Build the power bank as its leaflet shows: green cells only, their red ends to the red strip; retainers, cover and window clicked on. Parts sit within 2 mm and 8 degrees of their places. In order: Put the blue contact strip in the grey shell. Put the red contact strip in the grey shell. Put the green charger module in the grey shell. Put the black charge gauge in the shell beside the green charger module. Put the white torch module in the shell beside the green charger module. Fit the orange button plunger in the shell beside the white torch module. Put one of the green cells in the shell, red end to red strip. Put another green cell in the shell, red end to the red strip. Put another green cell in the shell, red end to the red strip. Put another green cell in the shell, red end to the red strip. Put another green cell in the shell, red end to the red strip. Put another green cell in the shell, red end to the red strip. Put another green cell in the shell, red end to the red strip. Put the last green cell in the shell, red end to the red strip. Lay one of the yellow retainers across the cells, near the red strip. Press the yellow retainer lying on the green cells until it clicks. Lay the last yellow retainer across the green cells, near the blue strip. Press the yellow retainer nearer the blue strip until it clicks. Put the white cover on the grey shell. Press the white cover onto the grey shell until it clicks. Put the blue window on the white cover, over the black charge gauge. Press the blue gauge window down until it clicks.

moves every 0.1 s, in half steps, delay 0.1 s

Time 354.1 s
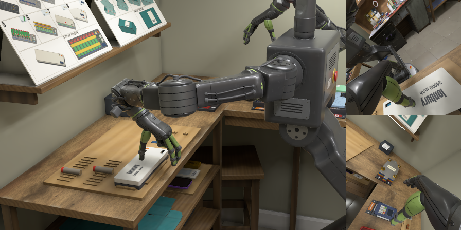C521 R586617754501600500410500544096t515488623i521606624m504606625r487607622l472604602e662620758 L484669604499600500407499537090t515506624i524400625m507401626r490460566l478461559e501606556

L501512498
L500514500
L501516498
L501516498
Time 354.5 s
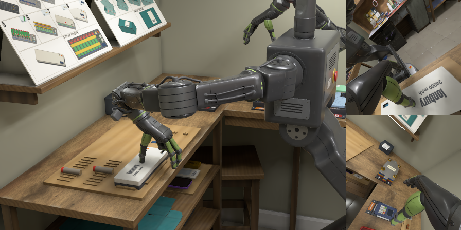C521 R586617754501600500410500544096t515488623i521606624m504606625r487607622l472604602e662620758 L485672604499600500407499537090t515506624i524400625m507401626r490460566l478461559e500607556

L501520498
L498524499
L498526499t499497501
L497526498t499496501
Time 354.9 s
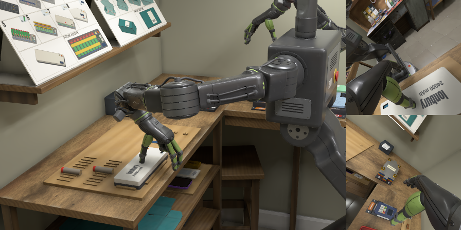C521 R586617754500600500410500544096t515488623i521606624m504606625r487607622l472604602e662620758 L485673604496600501407496536093t516509624i524400625m507401626r490460566l478461559e501608555

L496524499t499495501
Lt499494501
hold
Lt498494501
L497514498t498493502
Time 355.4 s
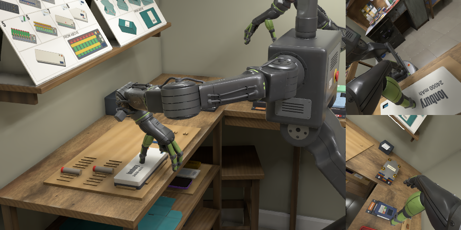C521 R586617754500600500410500544096t515488623i521606624m504606625r487607622l472604602e662620758 L485673604494600502407494536092t516508624i524400625m507401626r490460566l478461559e501608554

L497496498
L498484499t498493502
L500480500t499494501
L502484501t500499500
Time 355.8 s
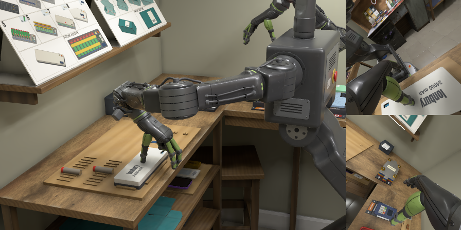C521 R585617754501600500410500544096t515488623i521606624m504606625r487607622l472604602e662620758 L485671604498600501407497537087t514502626i524400625m507401626r490460566l478461559e501607555

Lt501503499
L501496498t501505499
hold
hold
Lm500501500
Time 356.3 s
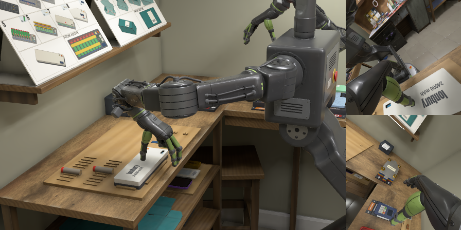C521 R586617754501600500410500544096t515488623i521606624m504606625r487607622l472604602e662620758 L485670604499600500407499537090t515505625i524400625m507401626r490460566l478461559e501607555

Lt501502500i498498500m499514498
Lt501504499i495496499m498541483
Lt500505499i493495499m499550461
Lt500505499i494496499m501534456
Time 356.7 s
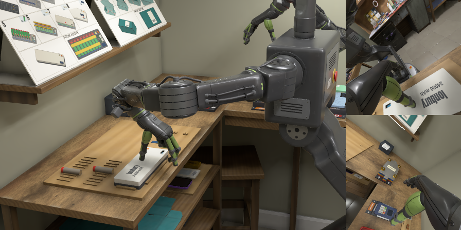C521 R586617754501600500410500544096t515488623i521606624m504606625r487607622l472604602e662620758 L485670604499600500407499537078t515508624i520397625m505433615r490460566l478461559e501607555

Lm501513470
hold
Lm500501495
hold
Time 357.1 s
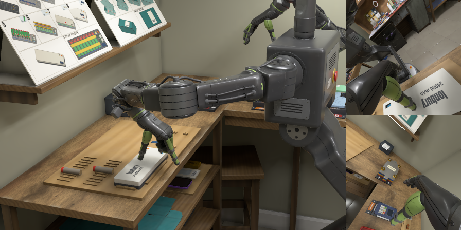C521 R586617754501600500410500544096t515488623i521606624m504606625r487607622l472604602e662620758 L485670604499600500407499537072t515512623i515395624m506456576r490460566l478461559e501607555

L500500503500498500500t500486501i500512501
L499500512500492500500
L499498524500480500500t500487501i500512498
L498498539500468500500i500512488e491494518
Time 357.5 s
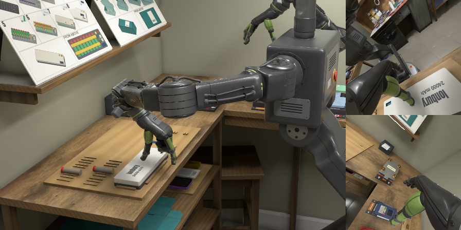C521 R586617754501600500410500544096t515488623i521606624m504606625r487607622l472604602e662620758 L485670606499600500405499533054t515501624i515407625m506456574r490460566l478461559e500607556

L497500550500462500500i500513483
L496498555500458500500t500500497i501510486
L498500556500456500500t500495493i501509494
L498498556502456501500t500489485i501510499
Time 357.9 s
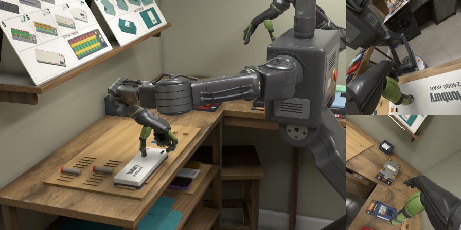C521 R586617754501600500410500544096t515488623i521606624m504606625r487607622l472604602e662620758 L484670617499600499400499504040t516495624i516424608m506456574r490460566l478461559e498607560

L498498556503458500500t500490484i501505500
L499500554503458500500t501491489i501505500
L496500555502456501500t501491496
L496498555500456500500t501489499e494498511
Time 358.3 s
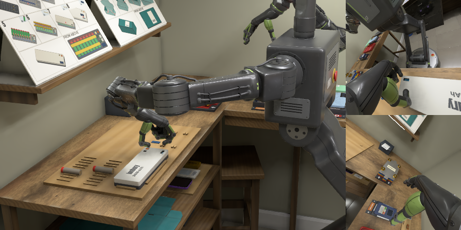C521 R586617754501600500410500544096t515488623i521606624m504606625r487607622l472604602e662620758 L484670629500600500404500472023t516482607i517432608m506456574r490460566l478461559e497608564

L498498556500456500500t500499499i500503499e494496511
L498498556502456501500t500500499i500501500e497498508
L499500554502456501500t501499500e497500508
L497498553502456501500e498494509
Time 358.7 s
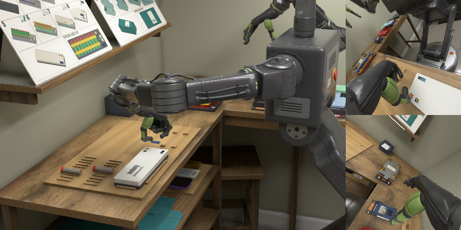C521 R586617754501600500410500544096t515488623i521606624m504606625r487607622l472604602e662620758 L483670642500600500419500442016t517477606i518434608m506456574r490460566l478461559e496608566

L497502553502458501500t500498500
L498508556502458501500t499497499i500503499m500500499r500500499l501500499
L499526554500458500500t500498500i499500500m500500501r500499500l501500500
L499550552500458500500i500499500m500500501
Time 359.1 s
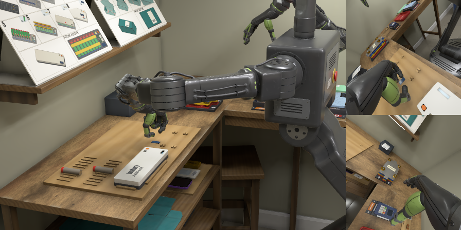C521 R586617754501600500410500544096t515488623i521606624m504606625r487607622l472604602e662620758 L482671654499600500441500419012t517473606i518435608m506456573r490460566l479461559e495607569

L499552542503464500500i500499500r500500501
L498532529503476500500
L499512514502488501500e497498510
hold
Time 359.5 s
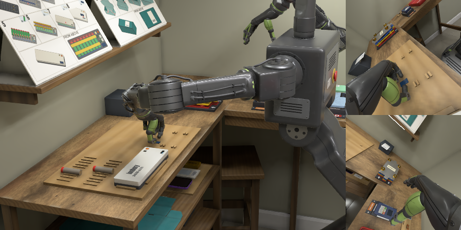C521 R586617754501600500410500544096t515488623i521606624m504606625r487607622l472604602e662620758 L482680663500600500461500408012t518472607i518434608m506456574r490460566l479461559e494611573

hold
hold
hold
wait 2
L501498498500498500500
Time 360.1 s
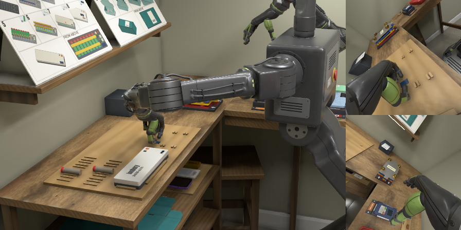C521 R586617754501600500410500544096t515488623i521606624m504606625r487607622l472604602e663620757 L482680663500600500461500408012t518472607i518434608m506456574r490460566l479461559e493610574

hold
hold
L500508500
L500514500500498500500t500495500i500505500
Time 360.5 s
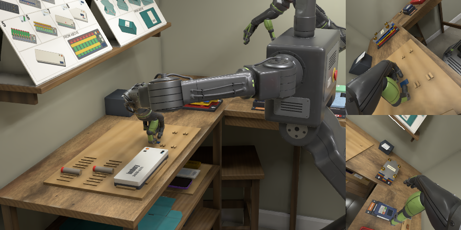C521 R586617754501600500410500544096t515488623i521606624m504606625r487607622l472604602e663620757 L482680663500600500462500407012t518472607i518434608m506456574r490460566l479461559e493610573

L501512498
Li501505500
Lt500498500i501505500
Li501505500
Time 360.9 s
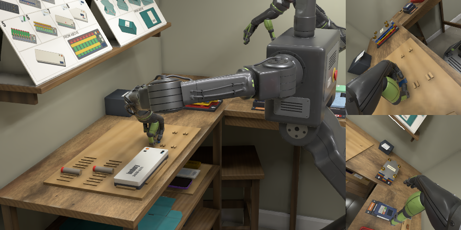C521 R586617755501600500410500544096t515488623i521606624m504606625r487607622l472604602e663619757 L482682663500600500463500407005t518467607i518438608m506457574r490460566l479461559e493611574

Lt500498500i500505500
Lt500497500i500505500
Lt500500499i500502499r500500499
L498502496t501498497i501504497m500500497r500500497l500500498
Lt501497497l500500497
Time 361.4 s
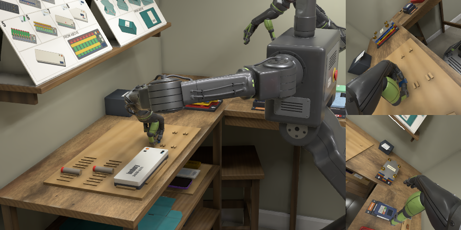C521 R586617755501600500410500544096t515488623i521606624m504606625r487607622l472604602e663619757 L482682663500600500463500407003t517467607i518441609m506457574r490460566l479461559e493611574

L498498496500498500500t501496498m500500497r500500497
L501480488500488500500m500500497r500500497l501500497
L503462480500476500500m500500497r500500497
L505458466500456500500t500496498m500500497r500500497l500499498e519450444
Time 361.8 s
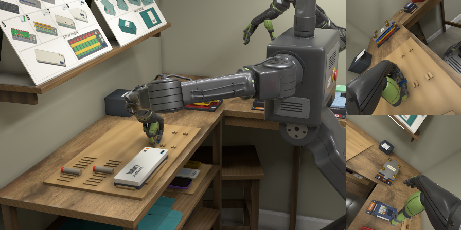C521 R585617755501600500410500544096t515488623i521606624m504606625r487607622l472604602e663620757 L482681662500600500467500406003t518467606i519441607m506456570r490460562l479461556e494610572

L508466453500440500500
L511478448500434500500m500500497r500499498l500499498
L511490453500436500500e529484442
L511498453501436498500e531524436
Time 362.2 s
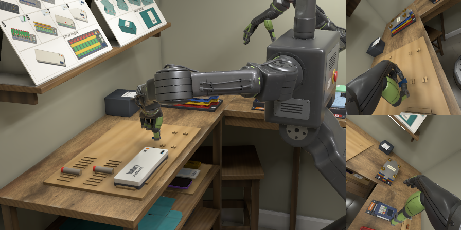C521 R586617754501600500410500544096t515488623i521606624m504606625r487607622l472604602e662620758 L483674653499600500506500400003t518467606i519441607m506456567r490460559l479460554e499599560

L507500448500432500500m500499499r499499499l500499499e533544437
L504498445500426500500e530536450
L505498444500424500500
L505498444499424502500
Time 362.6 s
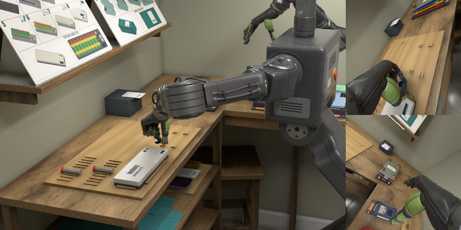C521 R586617754501600500410500544096t515488623i521606624m504606625r487607622l472604602e662619757 L485674642500600500553500415004t518467606i519441607m506456565r490459558l479459552e506606547

L505498446499426502500
L505500454500436500500
L503500467500454500500
L502500481500472500500
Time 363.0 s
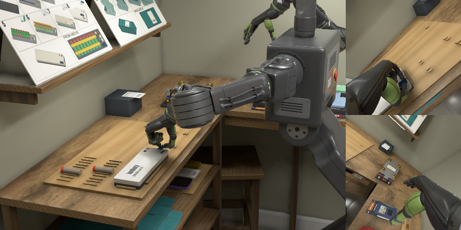C521 R586617754501600500410500544096t515488623i521606624m504606625r487607622l472604602e662620757 L487674631499600501588501453004t518467606i519441607m506455565r490459558l478459552e509609543

L500500493
hold
hold
hold
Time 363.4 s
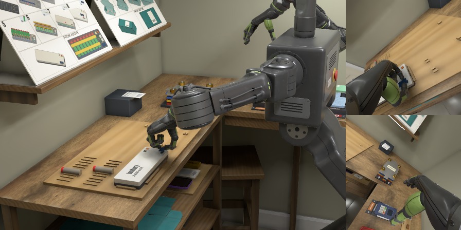C521 R586617754501600500410500544096t515488623i521606624m504606625r487607622l472604602e662620757 L487674629499600501593501465004t518467606i519441607m506455565r490459558l478459552e509610543

hold
hold
L498500499
hold
hold
L500500500
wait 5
L499504502500502497500
L500510503499506494500
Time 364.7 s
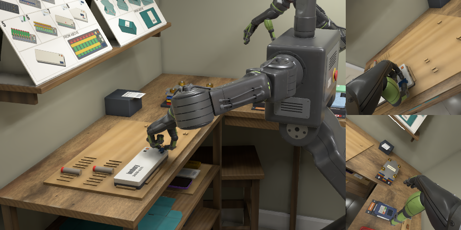C521 R586617754501600500410500544096t515488623i521606624m504606625r487607622l472604602e662620757 L487674629499600501593501464004t518467606i519441607m506455565r490459558l478459552e509610543

L500508503
L500504500
hold
hold
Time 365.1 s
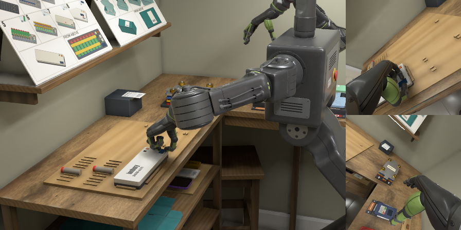C521 R586617754501600500410500544096t515488623i521606624m504606625r487607622l472604602e662620757 L487676629501600500592499462004t518467606i519441607m506455565r490459558l478459552e509610544

Lt499497498i500503499r500499499
Lt500499500i500501500r500499500
Lt500501500i500499500r500501500
Lt501504500i500497500r500501500
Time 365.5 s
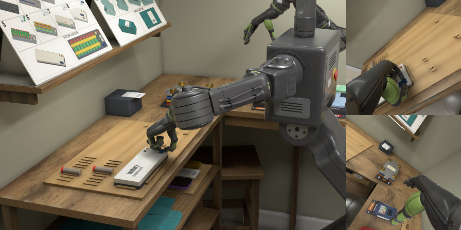C521 R586617754501600500410500544096t515488623i521606624m504606625r487607622l472604602e662620757 L487676629501600500592499462004t517467607i518441608m506455565r490458558l478459552e509610544

Lt500505500i499495500
Lt500503500i499495500m500501504r500500502l500500502
Lm500500506l500500503
Lm500500506r500501506l500501504
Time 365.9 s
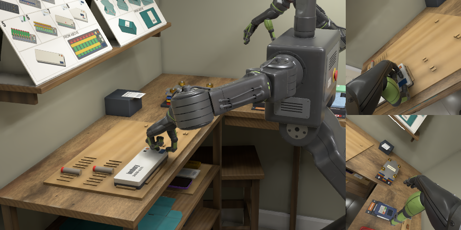C521 R586617754501600500410500544096t515488623i521606624m504606625r487607622l472604602e662620757 L487676629501600500592499462010t518471606i518436608m506456567r490459559l478459553e509610544

Lm500500505l500500503
L498494496500498503500r500500504l501502503
L499490492501498506500t500495500i501505500m500500502r500500503l501502503
L499492494500498503500
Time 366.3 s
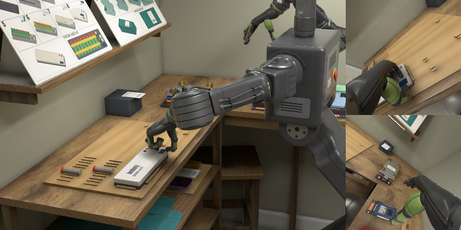C521 R586617754501600500410500544096t515488623i521606624m504606625r487607622l472604602e662620757 L487675629500600500593500463011t518471606i517435608m506456573r490460565l479460558e509610544

Li501505500m500500501
Li500505500
Lt500499500i500505500
Lt499498500i500505500
